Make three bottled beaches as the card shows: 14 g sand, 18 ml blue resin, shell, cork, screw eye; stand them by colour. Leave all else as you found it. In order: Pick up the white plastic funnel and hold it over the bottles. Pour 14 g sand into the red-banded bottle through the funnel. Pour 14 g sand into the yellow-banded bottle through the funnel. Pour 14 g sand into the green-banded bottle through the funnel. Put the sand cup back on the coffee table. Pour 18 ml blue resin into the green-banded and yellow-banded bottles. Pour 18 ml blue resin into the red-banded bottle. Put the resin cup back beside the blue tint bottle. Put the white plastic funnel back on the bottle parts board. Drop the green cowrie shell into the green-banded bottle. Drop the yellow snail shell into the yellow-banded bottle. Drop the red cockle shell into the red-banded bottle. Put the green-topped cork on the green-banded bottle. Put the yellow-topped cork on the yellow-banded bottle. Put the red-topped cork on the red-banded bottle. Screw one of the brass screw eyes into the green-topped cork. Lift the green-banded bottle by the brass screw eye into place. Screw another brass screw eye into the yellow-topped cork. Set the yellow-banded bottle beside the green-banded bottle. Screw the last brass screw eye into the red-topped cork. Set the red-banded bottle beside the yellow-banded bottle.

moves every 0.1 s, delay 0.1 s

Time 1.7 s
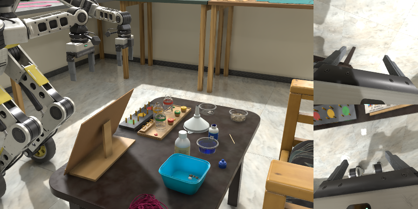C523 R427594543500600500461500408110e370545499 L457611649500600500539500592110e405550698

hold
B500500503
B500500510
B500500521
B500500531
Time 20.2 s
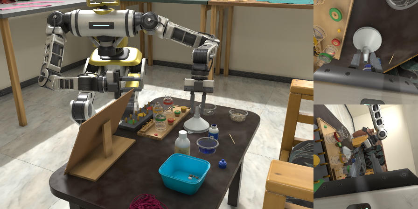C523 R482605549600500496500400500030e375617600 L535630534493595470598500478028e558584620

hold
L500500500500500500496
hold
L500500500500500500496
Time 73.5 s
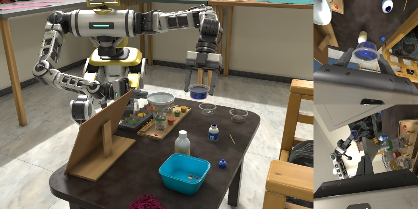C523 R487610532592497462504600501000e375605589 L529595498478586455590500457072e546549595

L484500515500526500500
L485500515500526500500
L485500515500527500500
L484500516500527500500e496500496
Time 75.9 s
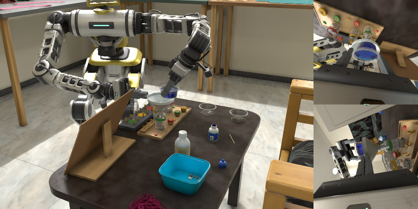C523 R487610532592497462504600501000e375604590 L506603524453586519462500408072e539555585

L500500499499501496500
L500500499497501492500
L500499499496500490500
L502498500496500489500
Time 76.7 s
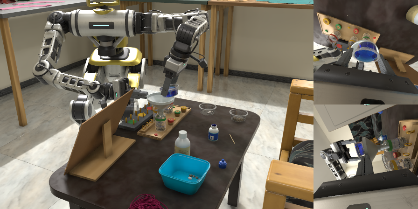C523 R487610532592497462504600501000e375605590 L506603524475596510461500408072e540551587

L501498500496500491500
L500498500497500493500
L500499500498500496500
hold
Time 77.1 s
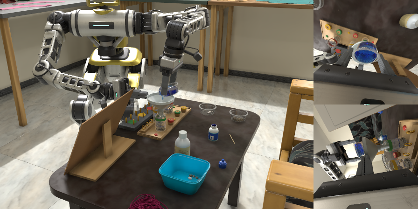C523 R487610532592497462504600501000e375605589 L506602524489599505462500408072e540548588

hold
hold
hold
hold
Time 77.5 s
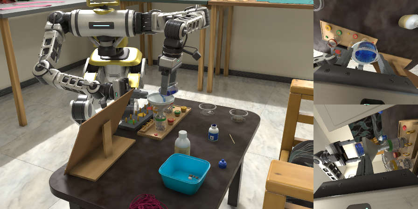C523 R487610532592497462504600501000e375605589 L506602523490599504461499408072e540548588

hold
hold
L500500500502500504500
L500501500504500509500
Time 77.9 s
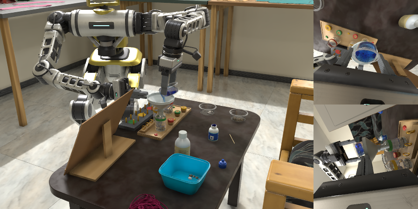C523 R487610532592497462504600501001e375605589 L506602524490599504461499408072e540548588

L500502500505500512500
L499502501506500514500
L499502501505500513500
L499501500504500510500e497503496
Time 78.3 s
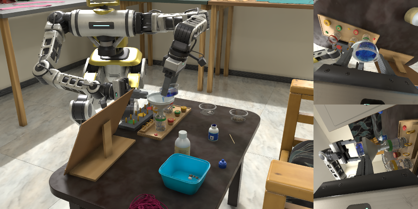C523 R487610532592497462504600501001e375605589 L506603524473596511461500408072e540551587

L499500500502500506500
hold
hold
hold
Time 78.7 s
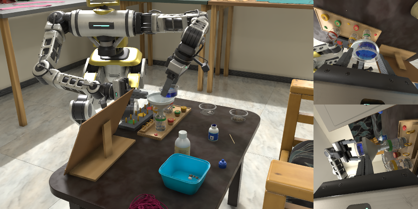C523 R487610532592497462504600501001e375605589 L506603524463592515461499408072e539552587

hold
hold
hold
hold
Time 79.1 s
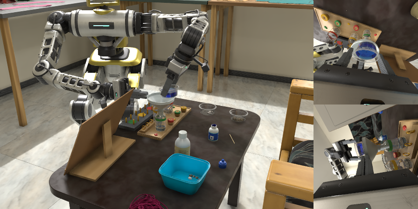C523 R487610532592497462504600501001e375605589 L506603524464592515461500408072e539552587

hold
hold
hold
hold
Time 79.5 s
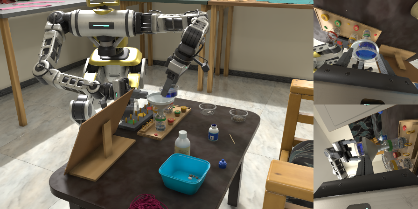C523 R487610532592497462504600501001e375605589 L506603524464592515461500408072e539552587

hold
hold
hold
hold
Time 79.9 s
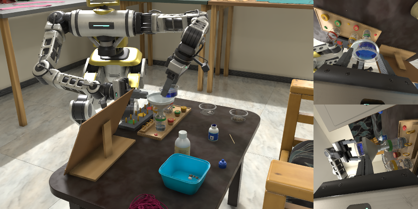C523 R487610532592497462504600501001e375605589 L506603524464592515461500408072e539552587

hold
hold
hold
hold
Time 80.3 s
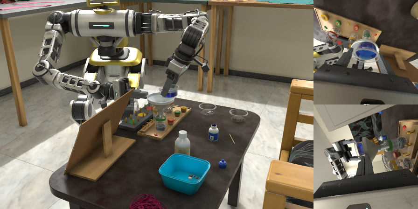C523 R487610532592497462504600501000e375605589 L506603524464592515461500408072e539552587

hold
hold
hold
hold
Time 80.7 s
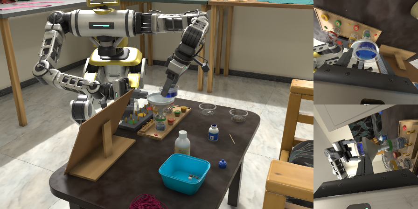C523 R487610532592497462504600501000e375605589 L506603524464592515461500408072e539552587

hold
hold
hold
hold
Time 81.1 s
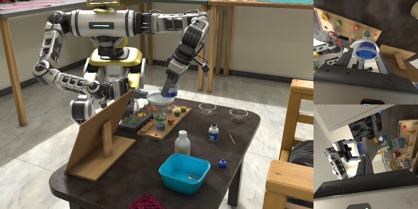C523 R487610532592497462504600501000e375605589 L506603524464592515461500408072e539552587

hold
hold
hold
hold
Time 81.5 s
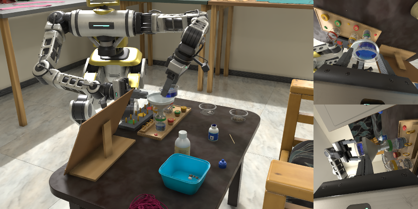C523 R487610532592497462504600501000e375605589 L506603524464592515461500408072e539552587

hold
hold
hold
hold
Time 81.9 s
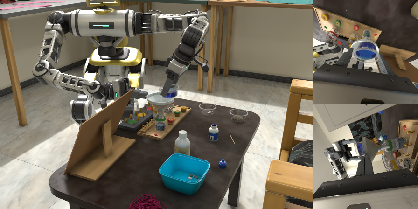C523 R487610532592497462504600501000e375605589 L506603524464592515461500408072e539552587

hold
hold
hold
hold
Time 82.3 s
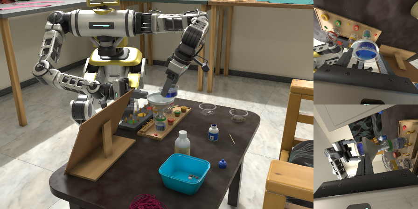C523 R487610532592497462504600501000e375605589 L506603524464592515461500408072e539552587

hold
hold
hold
hold
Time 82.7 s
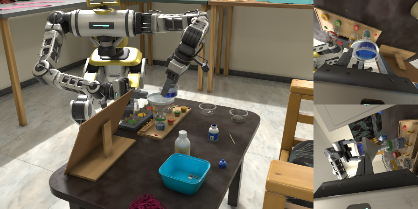C523 R487610532592497462504600501000e375605589 L506603524464592515461500408072e539552587

hold
hold
hold
hold
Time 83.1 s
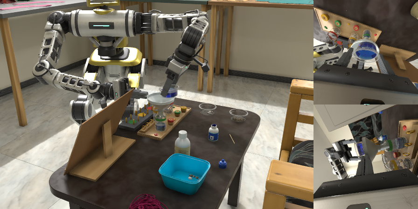C523 R487610532592497462504600501000e375605589 L506603524464592515461500408072e539552587

hold
hold
hold
hold
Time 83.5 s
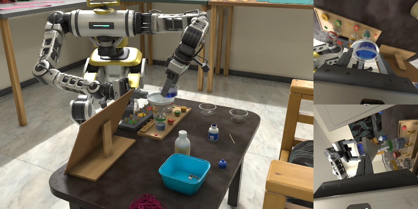C523 R487610532592497462504600501000e375605589 L506603524464592515461500408072e539552587

hold
hold
hold
hold
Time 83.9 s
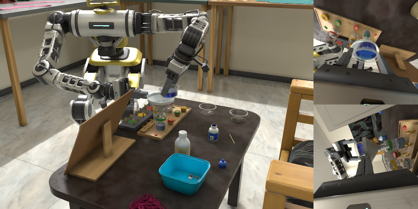C523 R487610532592497462504600501000e375605589 L506603524464592515461500408072e539552587

hold
hold
hold
hold
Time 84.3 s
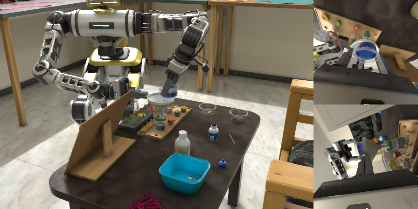C523 R487610532592497462504600501000e375605589 L506603524464592515461500408072e539552587

hold
hold
hold
hold
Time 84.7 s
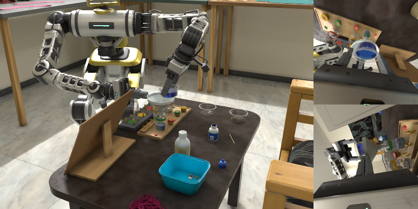C523 R487610532592497462504600501000e375605589 L506603524464592515461500408072e539552587

hold
R500496500 L500494500501500500500
R500490500 L500488500
R500484500 L500480500
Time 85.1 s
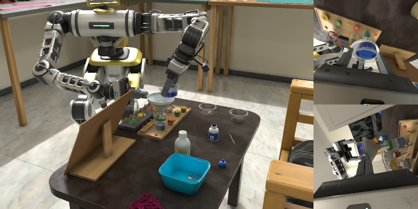C523 R487609532592497462504600501000e375604589 L506602524464592515461500408072e539552586

R500481500499500501500 L500475500
R499479501 L500472500
R499480502500499500500 L499475502
R498486506500495500500 L498482508
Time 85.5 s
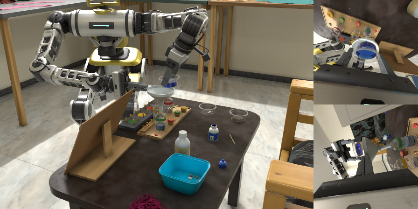C523 R487601532592497462503600500000e373600586 L506592524464592515461500408072e538549586

R497492511500492500500 L498490515
R496497515500489500500 L498496521e516496517
R495500518500486500500e491484494 L497499525
R495501519500485500500 L496500526501499501500
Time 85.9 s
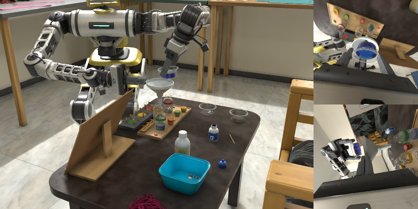C523 R486597536596497472503600501000e369592583 L505587530464592515461500408072e542546591

R496501518500486500500 L496501525
R497500514500489500500 L498501519
R497501509500493500500 L499500513
R498501504500496500500 L499499506
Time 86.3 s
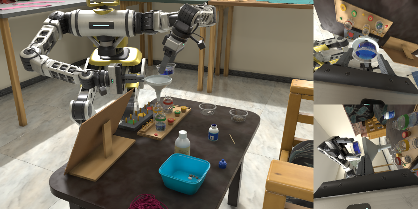C523 R484597544600497492503600501000e366587581 L504587540463592515462500407072e549547598

R500500502
hold
L500500500
hold
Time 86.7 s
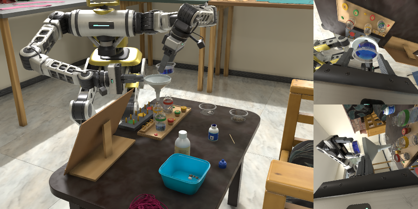C523 R484597545600497496503600501000e366586581 L503587542463592516462501407072e550548599

hold
hold
hold
hold
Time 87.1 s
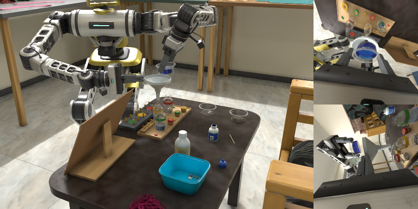C523 R484597545600497496503600501000e366586581 L503587542463592516462501407072e550548599

hold
hold
hold
R500502499 L500503500499500500500
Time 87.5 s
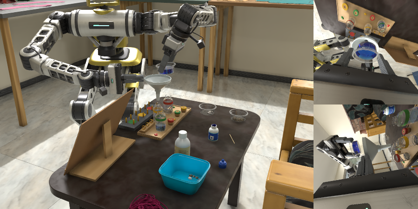C523 R484597545600497496503600501000e366586581 L503587542463592516462501407072e550548599

R500505499 L500506500
R501510500501500499500 L501511500
R501513500 L501516499
R500515500 L500520500
